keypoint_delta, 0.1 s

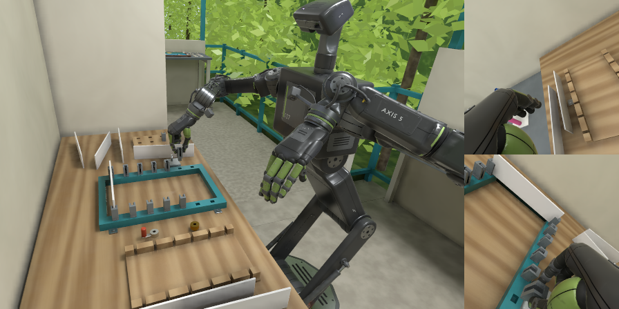R -169 490 1035, 1 100 2, -92 1 -40, 5, tips 15 33 125, 15 61 125, 7 45 65, -10 42 58, -22 41 52. L 135 327 550, 1 100 0, 80 -1 61, 96, tips 15 12 123, 21 -106 124, 4 -106 125, -13 -107 122, -28 -104 102. Base. Camera 1434, 3 43 90, 100 -7 0

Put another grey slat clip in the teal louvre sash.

R501514498495501497505501502t501509498i501492498m500500500r500500500l500500500 L500500500 B500500500
